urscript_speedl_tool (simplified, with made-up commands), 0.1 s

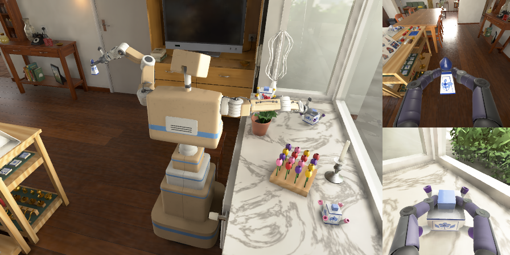R 871 985 1623, 74 43 51, 57 0 -82, 28, tips 0 -22 145, 0 22 146. L -750 677 1856, -87 43 23, 25 -1 97, 16, tips 0 17 145, 0 -15 146. Base. Camera 1110, -1 56 83, 100 2 0

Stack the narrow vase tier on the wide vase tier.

right: speedl(in_tool([0.177, -0.111, -0.064, 0.19, 0.02, -0.07]), a=5)
right: rq_move(229)
right: set_thumb([0.000, 0.000, 0.000])
right: set_index([0.000, 0.000, 0.000])
left: speedl(in_tool([0.000, 0.000, 0.000, 0.00, 0.00, 0.00]), a=5)
left: rq_move(254)
left: set_thumb([0.000, 0.000, 0.000])
left: set_index([0.000, 0.000, 0.000])
set_base([0.000, 0.000, 0.00])
